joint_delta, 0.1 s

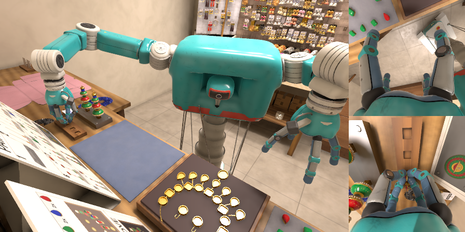R joints 61 100 -57 100 102 -84 87, 412 -522 30, 1 0 -100, 34 -94 0, 6, tips 0 -10 123, 9 0 123, 0 9 123, -10 0 123. L joints 92 55 -59 94 -80 105 -28, 485 202 120, -1 0 -100, 0 -100 0, 126, tips 0 73 123, 73 0 123, 0 -73 123, -73 0 123. Torso joints 313. Base. Camera 893 -3 431, -83 -20 -53, -25 97 3

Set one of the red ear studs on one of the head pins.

R509502506498505485500494t500509495i486500492m500487493r513500493 L500500500501500500500500 B500500500
